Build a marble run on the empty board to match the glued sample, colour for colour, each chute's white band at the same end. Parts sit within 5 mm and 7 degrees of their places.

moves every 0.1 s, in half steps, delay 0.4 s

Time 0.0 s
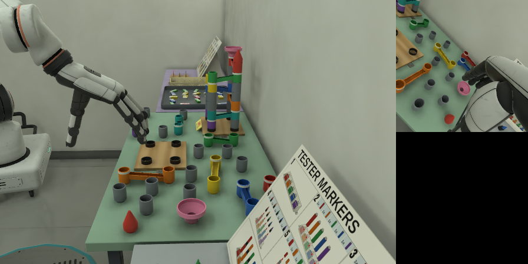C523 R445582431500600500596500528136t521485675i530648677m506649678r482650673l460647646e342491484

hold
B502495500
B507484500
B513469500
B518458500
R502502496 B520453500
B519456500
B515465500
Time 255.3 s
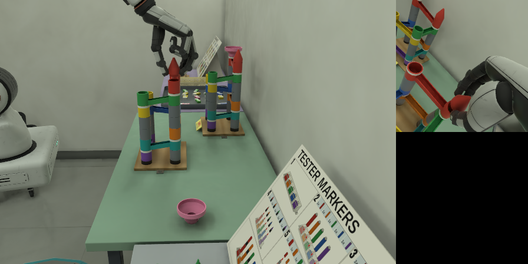C523 R482556504502600499595499530029t522540676i534591678m509590678r486561580l469559572e353474459

hold
R498498496
hold
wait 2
R500508498
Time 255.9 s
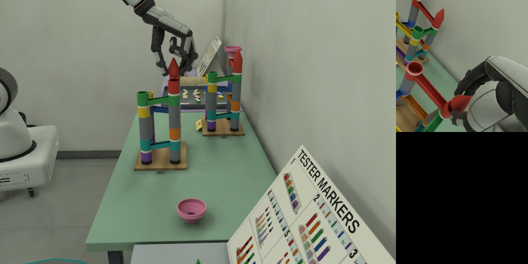C523 R482556503502600499595498530029t522540676i534591678m509590678r486561580l469559572e353474459

R498514498500500498500
R498516498
R498512500
R500512500
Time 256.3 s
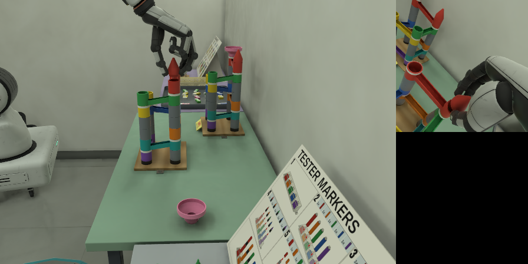C523 R482557503502600499595498530029t522540676i534591678m509590678r486561580l469559572e353474459

R498512500
R498508500
R498504498
R498504498
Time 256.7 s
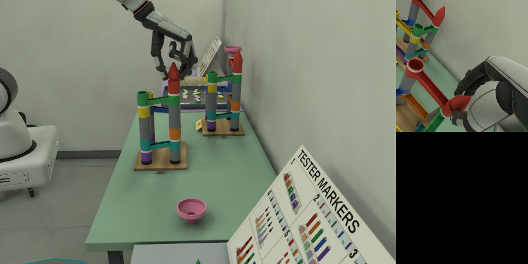C523 R482560503503600499595497530029t522540676i534591678m509590678r486561580l469559572e353474459

hold
hold
R500502498t500507498i499496499m500496498
R500500498t501500500i500500501m500499500
Rt500499500i500501500m500501500
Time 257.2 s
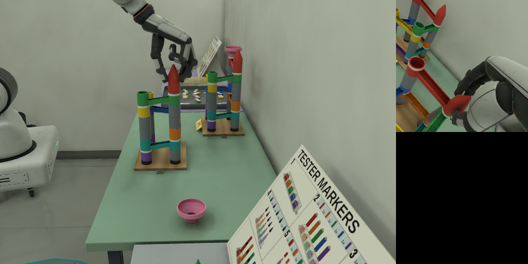C523 R481561503503600499595497530029t522541676i534591678m509591678r486561580l469559572e354474459

Rt500499500i500502500m500502500
Rt500499500i500502499m500503500
Rt500498500i500503500m500503500
Rt500492500i500508500m500509500r500499502l501498504
Rt500493500i500507500r500497509l500498504
Rt500496500r500499507l501497508
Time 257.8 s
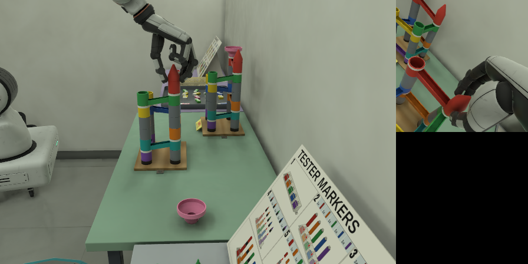C523 R482561503503600499595497530034t522538677i534594678m509593678r486561580l469559572e354474459

Rr500499504l500499505
Rr500500503l500500504
Rl500500502
R498492500t500496500i500504500m500504500r500500503l501500502
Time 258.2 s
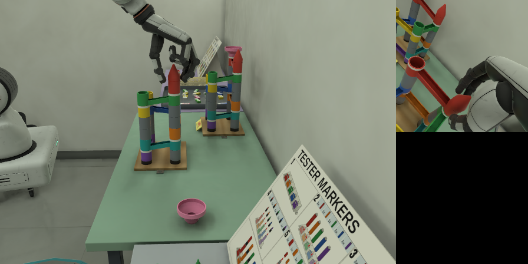C523 R482561503503600499595497530049t522531677i534601678m509602678r486558587l469557578e354474459

R498476500t500490500i500510500m500510500r500500503l501500502
R501464494t500485500i500514500m500514500l501500502
R502462484t500483500i500516500m500516500r500499502
R505474472t500483500i500517500m500516500r500499502l500499501
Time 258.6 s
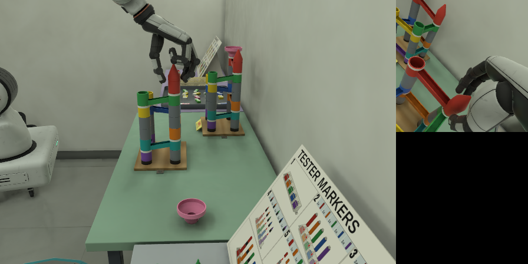C523 R482561503503600499595498530049t522531677i534602678m509602678r486558590l469556582e354474459

R508502455i500511500
R512532437
R515552427l501500500
R517558423500500502500
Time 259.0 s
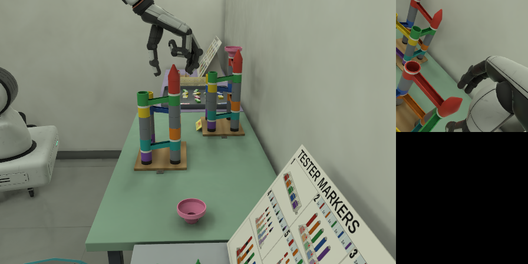C523 R482554501503600499595497530085t521513677i534620678m509620678r486558593l470556584e352474459

R516562421
R516560421500502500500
R515562423
R516562421
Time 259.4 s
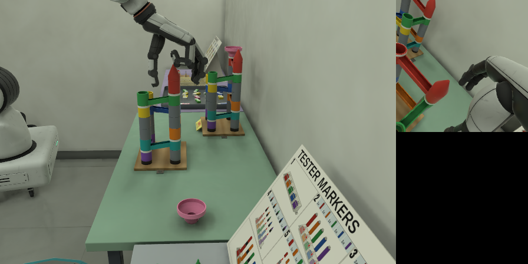C523 R485562487502600500595498530101t521505677i534628678m509628678r486557594l470555584e353474460

R516564421
R516562421
R515562423498500500500
R515562423
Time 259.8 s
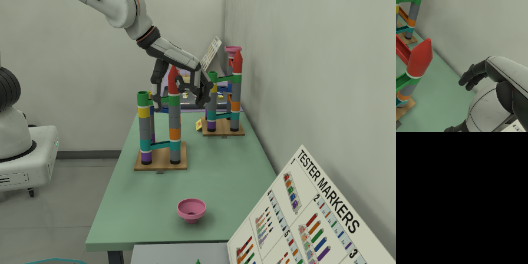C523 R489577468501600500595499530102t521505677i534628678m509628678r486557594l470556584e363474461

R515562423500500500500
R515562423
R515562423
R513562429
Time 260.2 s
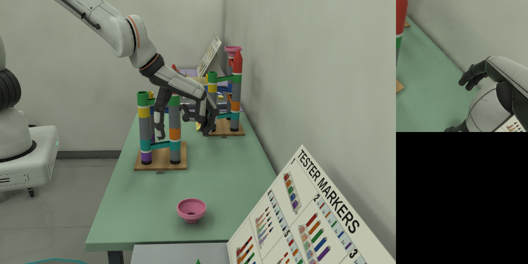C523 R492590453501600500595499530102t521505677i534628678m509628678r486557594l470556584e372474459

R512560439498502500500
R509556453
R507550467
R504540480
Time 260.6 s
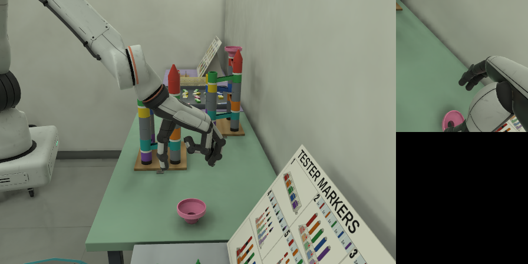C523 R495604436500600501595499530102t521505677i534628678m509628678r486557594l470556584e386478452

R501528492
R498518500
hold
hold
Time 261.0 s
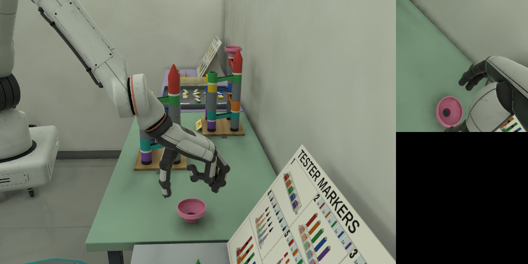C523 R497617426500600501595500530102t521505677i534628678m509628678r486557594l470556584e398484444

hold
hold
hold
hold
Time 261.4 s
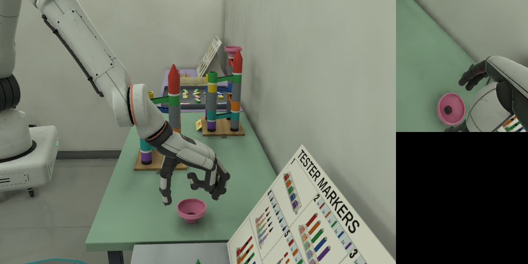C523 R497620426500600500596500530102t521505677i534628678m509628678r486557594l470556584e400485443

R498498502
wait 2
R498510500t500502500i500498500m500498500
R498522500t500505500i500494500m500495500
R498530500498498500500t500505500
R498530500t500505500i500494500m500495500
R498528502t500505500i500494500m500495500
